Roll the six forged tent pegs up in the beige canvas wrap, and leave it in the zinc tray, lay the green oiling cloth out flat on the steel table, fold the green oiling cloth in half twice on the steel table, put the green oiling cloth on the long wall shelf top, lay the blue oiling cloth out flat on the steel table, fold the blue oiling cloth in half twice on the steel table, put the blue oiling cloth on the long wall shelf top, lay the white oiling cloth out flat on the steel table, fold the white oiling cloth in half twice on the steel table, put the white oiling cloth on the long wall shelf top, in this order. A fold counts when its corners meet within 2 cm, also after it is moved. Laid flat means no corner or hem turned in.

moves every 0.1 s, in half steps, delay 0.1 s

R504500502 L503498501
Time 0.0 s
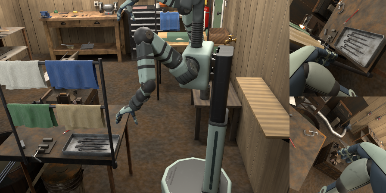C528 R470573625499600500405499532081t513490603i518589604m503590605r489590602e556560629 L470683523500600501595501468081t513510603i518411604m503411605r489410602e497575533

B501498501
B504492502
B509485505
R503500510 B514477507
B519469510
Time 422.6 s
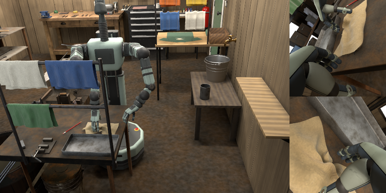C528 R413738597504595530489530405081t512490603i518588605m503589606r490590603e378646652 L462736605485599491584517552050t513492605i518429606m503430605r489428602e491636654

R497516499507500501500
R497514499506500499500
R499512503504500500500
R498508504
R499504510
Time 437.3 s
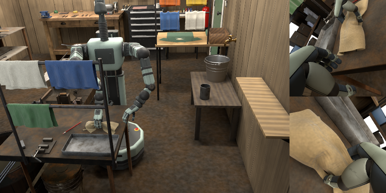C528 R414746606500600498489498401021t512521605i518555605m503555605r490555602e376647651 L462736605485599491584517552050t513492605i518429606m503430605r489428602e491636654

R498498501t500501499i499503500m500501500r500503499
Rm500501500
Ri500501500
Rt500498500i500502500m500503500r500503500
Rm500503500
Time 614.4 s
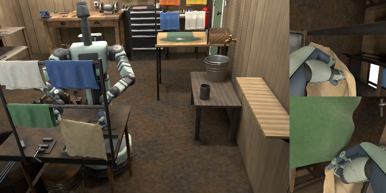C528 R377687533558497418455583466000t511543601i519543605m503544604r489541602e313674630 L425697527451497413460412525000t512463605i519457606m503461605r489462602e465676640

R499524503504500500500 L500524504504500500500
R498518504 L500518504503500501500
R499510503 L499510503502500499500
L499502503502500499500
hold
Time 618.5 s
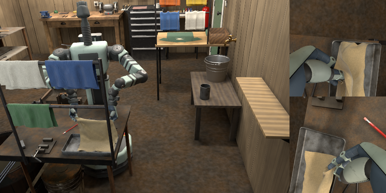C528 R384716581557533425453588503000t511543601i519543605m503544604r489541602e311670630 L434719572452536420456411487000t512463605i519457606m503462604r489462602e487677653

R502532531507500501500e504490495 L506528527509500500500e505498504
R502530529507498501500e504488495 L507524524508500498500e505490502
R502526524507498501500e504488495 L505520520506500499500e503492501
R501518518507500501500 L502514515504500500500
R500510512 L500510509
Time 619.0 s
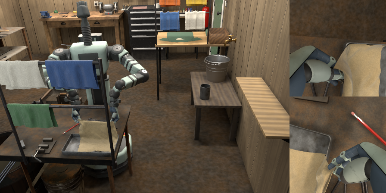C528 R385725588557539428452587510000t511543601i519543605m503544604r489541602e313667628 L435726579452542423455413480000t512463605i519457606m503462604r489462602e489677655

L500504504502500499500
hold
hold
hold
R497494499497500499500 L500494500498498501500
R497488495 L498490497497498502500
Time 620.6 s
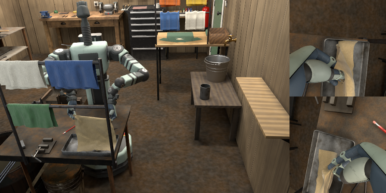C528 R382707576557523421453588492000t511543601i519542604m503544604r489541602e309659628 L432712569452525416457410498000t512462605i519457606m503462605r489462602e489675654

R493454472485500497500 L492462474485500502500
R495454471485500497500e489494504 L492460474485500502500
R495450471486500499500e492494502 L495458475485500502500
R493446472486500499500 L494454473485500502500
R495442471486500499500 L494452473485500502500
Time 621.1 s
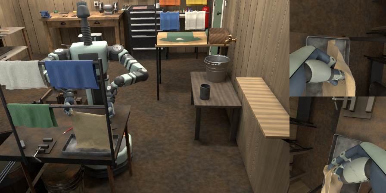C528 R381693567558511419454586479000t511543601i519542604m503544604r489541602e306654629 L431701561452512413458410511000t512462605i519457606m503461605r489462602e488673652

R495442471486500499500 L494448473485500502500
R495440471485500497500 L496448472485500502500
R495444471483500498500 L496450472485500502500
R496448472484500500500 L496454472487500501500
R495454471486500499500 L496458472487500501500e487500489
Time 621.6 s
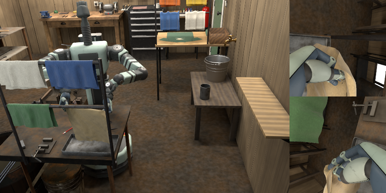C528 R380677559558499418455583467000t511544601i519542604m503544604r489541602e305649629 L429687553451499413460411523000t511462605i519457606m503461605r489462602e487669649

R495460471486500499500 L495466471485500502500e488504491
R495472471486500499500 L496476472485500502500
R495482471487500498500 L495484471487500501500
R495492471490500499500 L495492471491500500500
R496498468 L494498469
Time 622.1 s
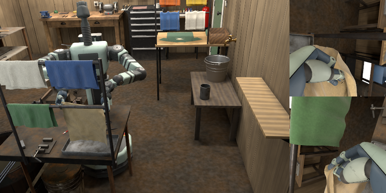C528 R379670551557489419456579458000t511544601i519542604m503544604r489541602e304648630 L428680545451489413461414533000t511462605i519457606m503461605r489462602e484670648

R496500468497498499500 L495500466498500501500
R495498466 L494500465498500501500
R495500466 L494500465
R495500466 L495502466
R497502470498500501500 L496500468
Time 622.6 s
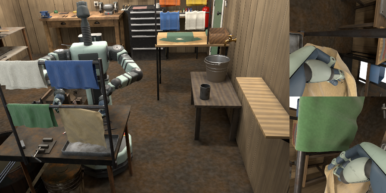C528 R377670541558487420456578456000t511544601i519542604m503544604r489541602e305648629 L426681535451487414461415535000t511462605i519457606m503461605r489462602e478669643

R498502476 L495500475497500499500
R496502481 L496502481
R496502489 L499504489500500500500
R499504494502500499500 L500504496503500501500
R501512497504500500500 L500508500506500499500
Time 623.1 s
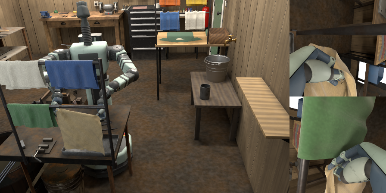C528 R376671534558487420456578455000t511544601i519542604m503544604r489541602e308648628 L425682528451486414461415536000t511462605i519457606m503461605r489462602e471667639

R499516498507502501500 L501514502509500500500
R497524499507500501500 L501522502509498500500
R500528500507500501500 L499530503509500500500
R498536501507500501500 L499538503508500498500
R500540500507500501500 L501540502506500499500
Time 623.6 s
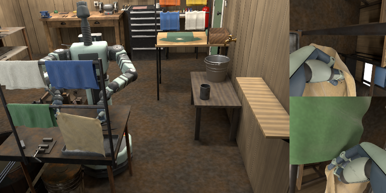C528 R376676533558491419456580460000t511544601i519542604m503544604r489541602e310650627 L425687528451492413460413530000t511462605i519457606m503461605r489462602e470667639

R501544502507500501500 L501544502507500501500
R499546503507500501500 L499546503509500500500
R499546503507500501500 L499544503509500500500
R498538501507500501500 L499538503506500499500
R499526503 L500528504504500500500
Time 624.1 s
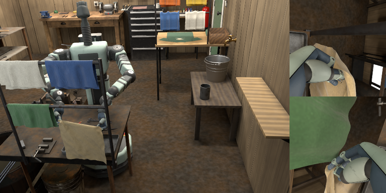C528 R376689533558497418456583466000t511544601i519542604m503544604r489541602e312654627 L425699527451499413460411523000t512462605i519457606m503461605r489462602e466670638

R500516504 L502516503
R500506504 L502506503
R499500503
hold
hold
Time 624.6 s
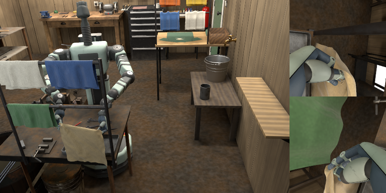C528 R376693533558499418455583467000t511544601i519542604m503544604r489541602e312656627 L425704527451501413460411521000t512462605i519457606m503461605r489462602e465671638

hold
hold
hold
L502496503
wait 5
R499498507502500499500 L500498509502500499500
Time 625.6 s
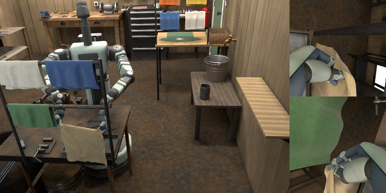C528 R376693533558499418455583467000t511544601i519542604m503544604r489541602e312656627 L425704527451501413460411521000t512462605i519457606m503461605r489462602e465671638

R501498513503500501500 L501498513
R500498521503500501500 L503498521e511510507
R502500529503500501500e490508503 L502500529503500501500e516514512
R502500536504500500500 L504500535504500500500
R502502540507500501500 L503500537504500500500
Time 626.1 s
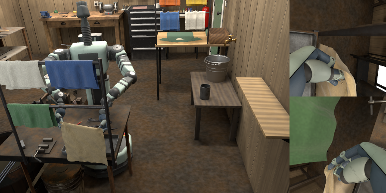C528 R377693538558502419455584470000t511544601i519542604m503544604r489541602e310656628 L426704533451503413459411519000t512462605i519457606m503461605r489462602e470673641

R502504540 L506502538504500500500
R503506537504500500500 L505504536504500500500
R503508537507500501500 L504506535506500499500
R502506536507500501500 L503506533506500499500
R501508534507500501500 L503506530504500500500
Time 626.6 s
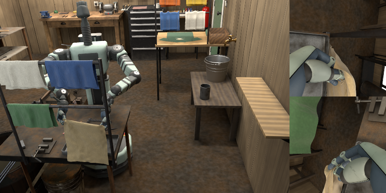C528 R378696548558507419455585475000t511544601i519542604m503544604r489541602e307656629 L427706542451508413459410515000t512462605i519457606m503461605r489462602e476675644

R501508534507500501500 L503508530506500499500
R502510531509500500500 L503510530509500500500
R501516530510500501500 L502514529511500499500
R501520530512500500500 L503518526511500499500
R501524530512500500500 L502522524511500499500
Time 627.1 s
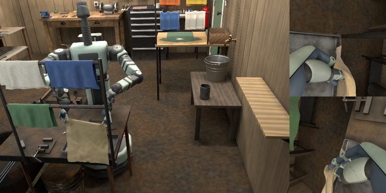C528 R378699555558513419454587481000t511544601i519542604m503544604r489541602e306657629 L428709549452515414458410509000t512462605i519457606m503461605r489462602e479675646

R500526528512500500500 L502524524512500500500
R501528527512500500500 L501526522512500500500
R500528525513500502500 L502526520512500498500
R501528522513500502500 L501526518512500498500
R500528521512500500500 L500524516513500499500
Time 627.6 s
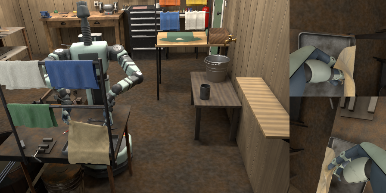C528 R379707561558522421454588491000t511543601i519542604m503544604r489541602e307658629 L428717554452524416457410499000t512462605i519457606m503461605r489462602e479676647

R500530521512500500500 L500526516513500499500e486510496
R499530519512500500500 L501526513513500499500
R500530516512500500500e507518501 L501528513512500498500
R499528514510500501500 L501524511511500499500
R500522512510500501500 L500520509511500499500
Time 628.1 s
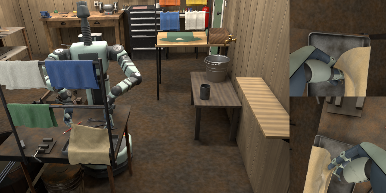C528 R379717566557531424453588501000t511543601i519542604m503544604r489541602e309662629 L428725557452535420456411488000t512462605i519457606m503462605r489462602e476678646

R500516509 L499514507509500500500
R498510505503500501500 L500508504
hold
hold
L501498502
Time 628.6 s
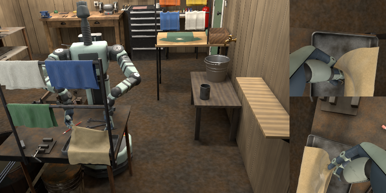C528 R379720567557534425453588504000t511543601i519542604m503544604r489541602e309663629 L428728558452539421455412484000t512462605i519457606m503462604r489462602e475678645

hold
R499498503
R500500504502500499500 L500498504
R499504507 L501500506502500499500
R500508509502500499500 L503502510504498500500
R500514512503500501500 L502504512504498500500
R500518516504500500500 L502504515504500500500
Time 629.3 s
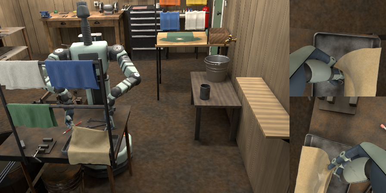C528 R379721568557535426453588505000t511543601i519542604m503544604r489541602e309663629 L429728559453540422455412482000t512462605i519457606m503462604r489462602e475678645

R500518521504500500500 L504506519506500499500
R501518522504500500500 L503506521506500499500
R500518521504500500500 L503506521506500499500
R500518521504500500500 L505504520506500499500
R501516522505500502500 L503504521506500499500
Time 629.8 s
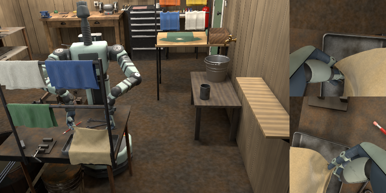C528 R380727573557538428453588509000t511543601i519542604m503544604r489541602e309666629 L430731564453545424454414477000t512462605i519457606m503462604r489462602e476678646

R502514524505500502500 L503504521504500500500
R502512524504500500500 L504504523504500500500
R502510524504500500500 L504502523504500500500
R500510525504500500500 L502502524504500500500
R502510524 L503502521504500500500
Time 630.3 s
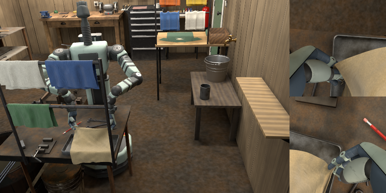C528 R380731579557542429452587513000t511543601i519542604m503544604r489541602e310667630 L430732570453548426454415474000t512462605i519457606m503462604r489462602e478679648

R501508522503500501500 L504502519
R500504516 L501500513503500501500
R500502512502500499500 L500500509
R499500507502500499500
hold
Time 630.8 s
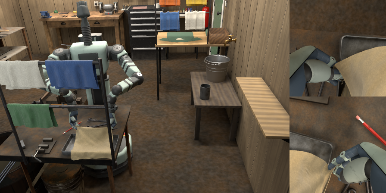C528 R381733583557543430452587515000t511543601i519542604m503544604r489541602e310668630 L431733573453550427454416472000t512462605i519457606m503462604r489462602e479679648

hold
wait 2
L500498504500502500500
L502498503500506500500
R498500505 L502498503498510501500
R499500507 L503498505497514502500
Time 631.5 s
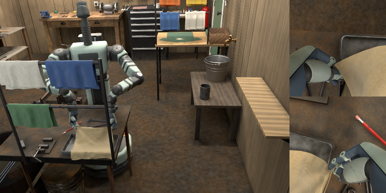C528 R381732582557543430452587515000t511543601i519542604m503544604r489541602e310668630 L431733573451550429453416473000t512462605i519457606m503462604r489462602e480679649

R500500509 L504500507497520502500e511506512
R500500509 L506500506497524499500
R499502510 L506500506496524500500
R498502508 L504500507497522502500
R499502507 L504500507497522502500
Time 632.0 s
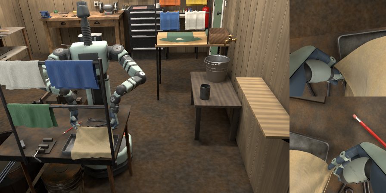C528 R381733584557543430452587515000t511543601i519542604m503544604r489541602e310669630 L432733575436547439450415487000t512462605i519457606m503462604r489462602e485679653

R500500509 L504500507497524502500
R500500509e499510503 L504500507497524502500
R499502507 L504500507497524502500
R498502508 L504500507497524502500
R499502507 L507500508497522502500
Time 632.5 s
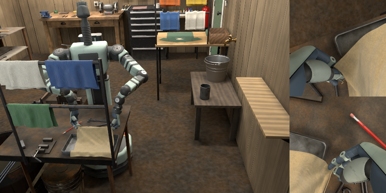C528 R381734586557543430452587515000t511543601i519542604m503544604r489541602e310670631 L432733576424544453450414501000t512462605i519457606m503462604r489462602e488678655

R500504509 L505502509497524502500
R500504509 L505502509498524504500
R498502508 L504504507498524504500
R498502508 L504504507497522502500
R499502507 L505504509498520501500
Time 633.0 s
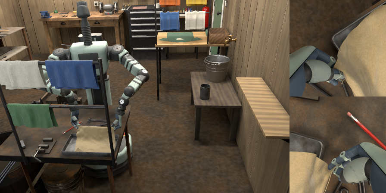C528 R381735588557543430452587515000t511543601i519542604m503544604r489541602e309671631 L433735578414541469453413514000t512462605i519457606m503462604r489462602e489677655

R499502507 L505502509498518501500
R498502505 L503502505498514501500
L502500503498508501500
hold
hold
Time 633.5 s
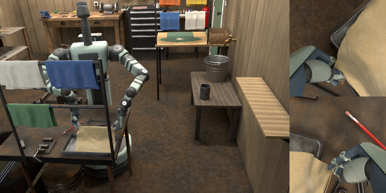C528 R381736588557543430452587515000t511543601i519542604m503544604r489541602e309671631 L434735580411540478456413520000t512462605i519456606m503462604r489462602e490676655

hold
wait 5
Rt505513492i497489494m501495498r500501500
Rt503501499i498497498m501500500r500504500
Rt503490503i500504500m500503501r500507500
Rt505489504i502504501
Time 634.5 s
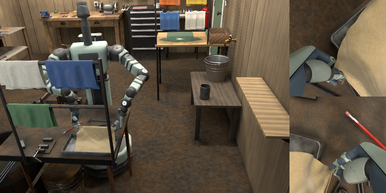C528 R381736588557543430452587515000t508542600i516543604m503546605r489543602e309671631 L434735580411540478456413519000t512462605i519456606m503462604r489462602e490676655

Rt505484504i501508501m500504500r500507500
Rt504487503i501507501
Rt501495501i500504501
Rt499500500i500501500
Rt499500499i500501499m500503500r500503500
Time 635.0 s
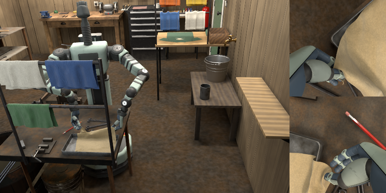C528 R381736588557543430452587515013t514526605i518552606m503550605r489551602e309671631 L434735580411540478456413519000t512461605i519456606m503462604r489462602e490676655

hold
R499496503i500501500
Rt500499500i500502500m500502500r500502500
Rt500498500i500503500m500502500r500502500
Ri500502500
